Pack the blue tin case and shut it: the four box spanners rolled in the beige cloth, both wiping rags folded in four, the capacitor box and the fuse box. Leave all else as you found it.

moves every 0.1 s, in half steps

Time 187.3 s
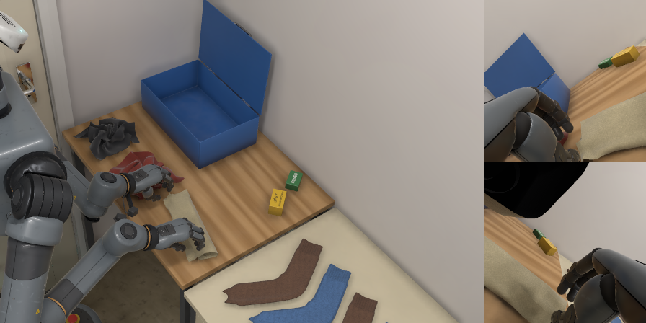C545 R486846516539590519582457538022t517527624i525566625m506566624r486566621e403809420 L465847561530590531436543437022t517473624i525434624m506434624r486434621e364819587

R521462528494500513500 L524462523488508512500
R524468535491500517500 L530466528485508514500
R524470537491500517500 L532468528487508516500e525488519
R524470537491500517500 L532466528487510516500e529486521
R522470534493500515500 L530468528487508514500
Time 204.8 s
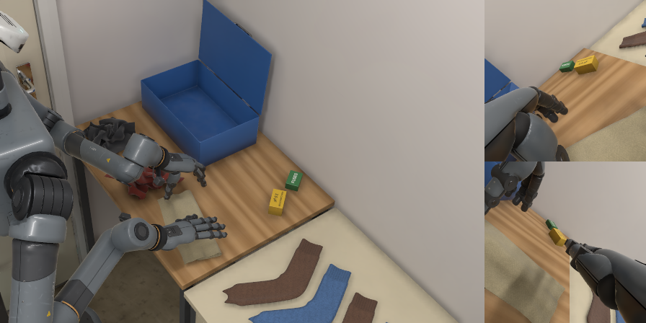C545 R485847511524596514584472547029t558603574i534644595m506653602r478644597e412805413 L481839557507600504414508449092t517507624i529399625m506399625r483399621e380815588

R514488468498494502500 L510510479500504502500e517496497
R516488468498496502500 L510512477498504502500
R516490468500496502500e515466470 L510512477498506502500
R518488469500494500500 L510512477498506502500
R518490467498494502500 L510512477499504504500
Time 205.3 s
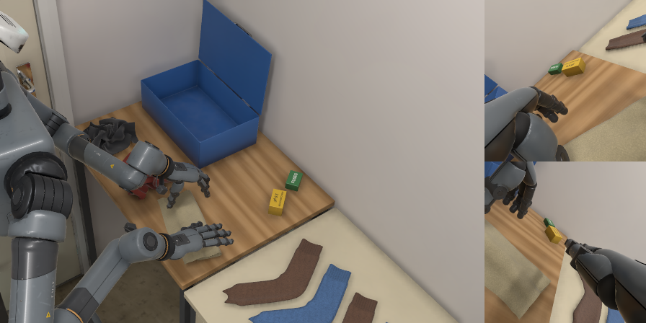C545 R490843502522597514581474553029t558603574i534644595m506653602r478644597e416795405 L484843551504600503412505453092t517507624i529399625m506399625r483399621e384815586

R518490469498494502500 L510512477499504504500
R520490469498492502500 L510512477498506502500
R520490469498492502500 L510512477498506502500
R520490469498494502500 L510512477498504502500
R519492471498494502500 L510512479498504502500
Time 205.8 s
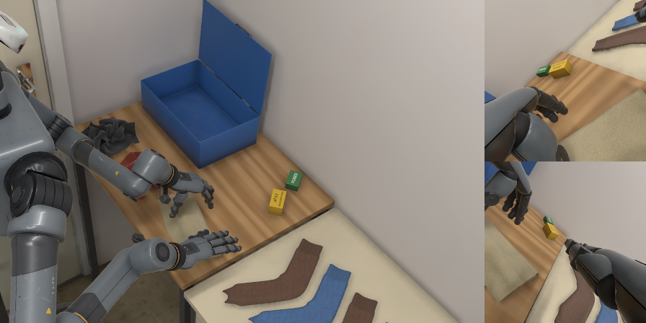C545 R495841493519597514577477559029t558603574i534644595m506653602r478644597e420784398 L487846544502600501410502457092t517507624i529399625m506399625r483399621e388815583

R520492469498494502500 L512512478498506502500
R519492471499494504500 L510510477500506502500
R516492476500494502500 L507510483500504502500
R511494482498496500500 L506506487
R506496491498498500500 L503504494
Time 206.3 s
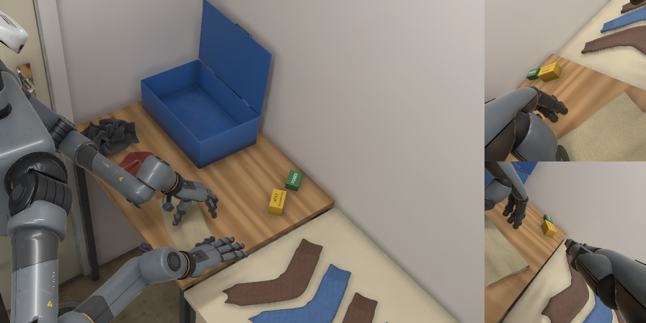C545 R499839486516598514575479563029t558603574i534644595m506653602r478644597e424773394 L489849539500600500408500461092t517507624i529399625m506399625r483399621e391814580

hold
R500500500500500500500
R500500500
L500500500
L500506500
L500512500
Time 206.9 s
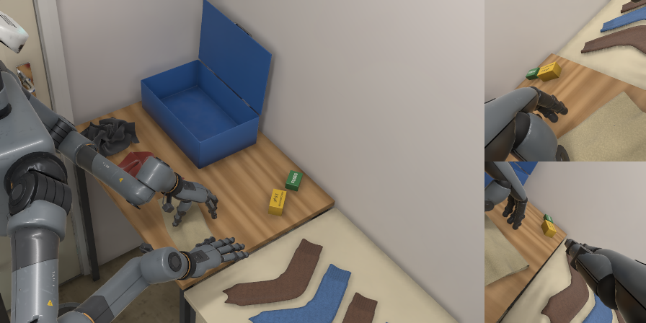C545 R499839486516598514575479563029t558603574i534644595m506653602r478644597e424773394 L489850539500600500408501460092t517507624i529399625m506399625r483399621e391814580

L498518500500500502500
L498524500
L498526500
L500524498e497498504
L500522500
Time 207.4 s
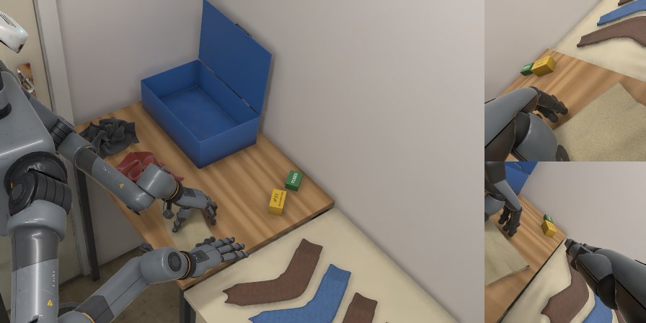C545 R499839486516598514575479563029t558603574i534644595m506653602r478644597e424773394 L489856539500600500408500461092t517507624i529399625m506399625r483399621e390815579

L500516502
hold
L500502500
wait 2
Lt500494500i499506500m500506500r500505500
Lt500489500i499511500m500511500r501511500
Lt500489500i499511500m500512500r501512500
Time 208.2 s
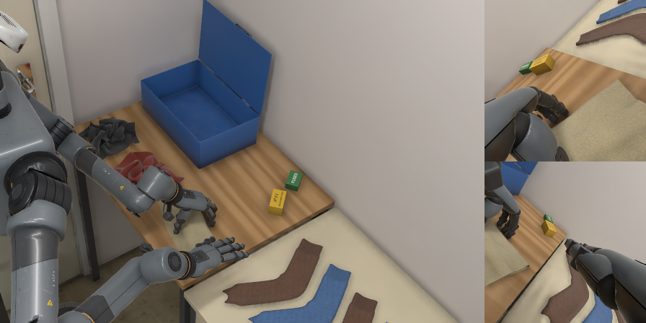C545 R499839486516598514575479563029t558603574i534644595m506653602r478644597e424773394 L489857539500600500408500461081t517502624i528405625m506403624r483404621e390815579

Lt500490500i499511500m500512500r501512500
Lt500489500i499511500m500512500r501512500
Lt500488500i499511500m500512500r501512500
Lt500489500i499511500m500512500r501512500
Lt500490500i499512500m500512500r501511500
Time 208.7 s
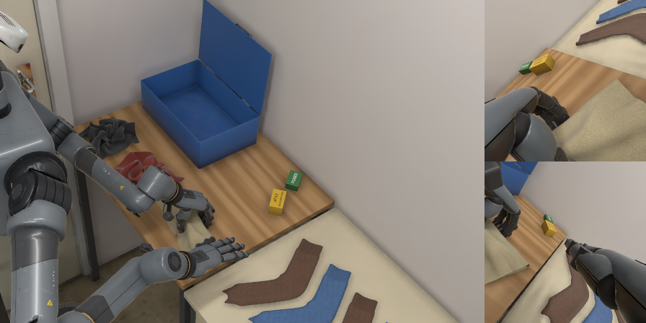C545 R499839486516598514575479563029t558603574i534644595m506653602r478644597e424773394 L489857539500600500408500461050t517488624i526421625m506421625r485422621e390815579

Lt500491500i499505500m500505500r500505500
Lt500491500i499506500m500505500r500504500
Lt501497499i500504499m500501499r500505500
Lt501493498i499507498m500504499r501506500
Lt501487498i499510498m500506499r501507500
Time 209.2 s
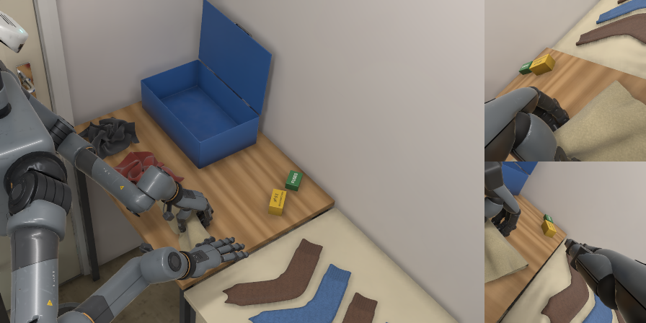C545 R499839486516598514575479563029t558603574i534644595m506653602r478644597e424773394 L489857539500600500408500461042t517485624i526427625m506427624r485429622e390815579

hold
Lr500504499
L498502500t501485498r500505498
Li499508499
Lr500504499
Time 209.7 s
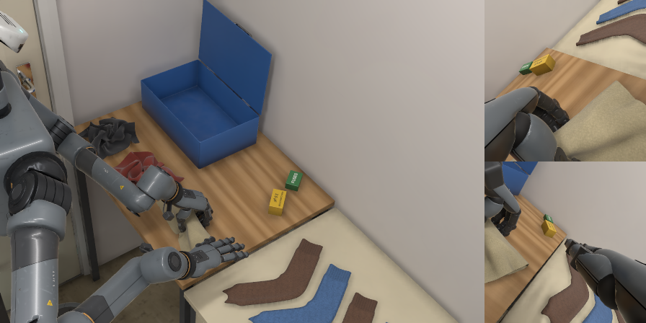C545 R499839486516598514575479563029t558603574i534644595m506653602r478644597e424773394 L489857539500600500408500461040t517485624i526428625m506429624r485431621e390815579

Lr500503499
Lt501485498i499509498m500504499
hold
Lr500502499
hold
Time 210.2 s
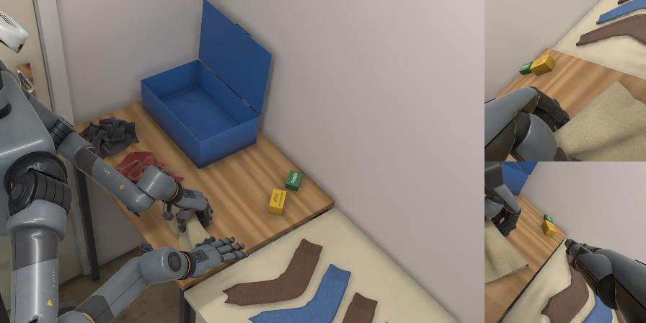C545 R499839486516598514575479563029t558603574i534644595m506653602r478644597e424773394 L489857539500600500408500461040t517485624i526429625m506429624r485431621e390815579

Lt501482497i499510498m500505499
Lt501479496i499512497
Lt501479496m500506498
Lt501481496i499512497
Lt501486497i499509498m500505499
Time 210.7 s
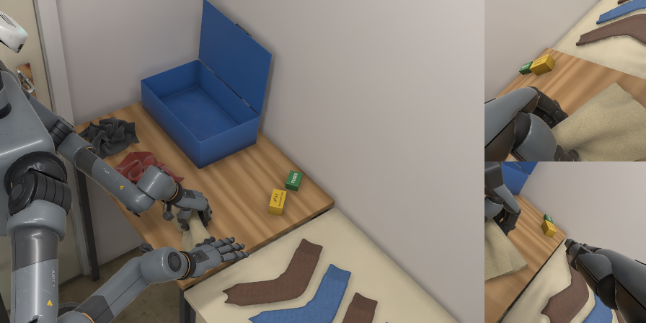C545 R499839486516598514575479563029t558603574i534644595m506653602r478644597e424773394 L489857539500600500408500461023t517473622i525434624m506434623r486433620e390815579

Lr500501500
Lt502489498
Lt501491499i499508499
Lt501496500i500505500m500503500
L500500500t501498500m500502500
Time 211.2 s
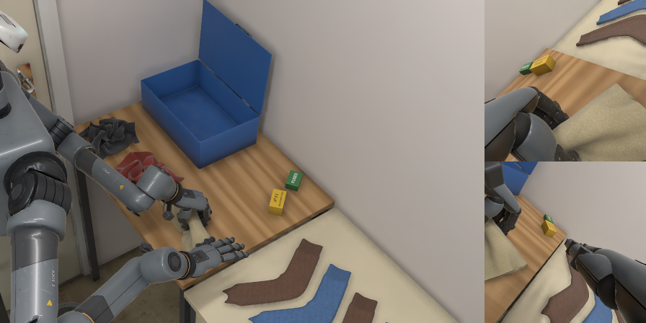C545 R499839486516598514575479563029t558603574i534644595m506653602r478644597e424773394 L489857539500600500408500461023t516474623i525435625m506435624r486433620e390815579

L500498500t501496499m500503500
L500494500t501495499i500506499
L500490500t501493499m500503500
L500486500t501492499i499506499m500503500
L500486500t501491498i499506498m500503499
